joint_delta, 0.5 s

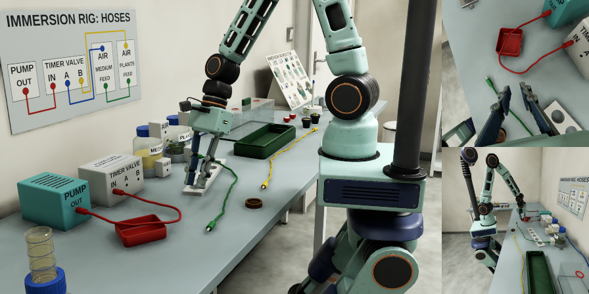R joints 19 14 22 137 38 23 -95, 399 99 91, 18 33 -93, 89 -46 1, 26. Torso joints 368. Base. Camera 111 1126 495, 20 -94 -29, -98 -21 -1

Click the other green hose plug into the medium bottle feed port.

R467521557541544482365500 B500500500
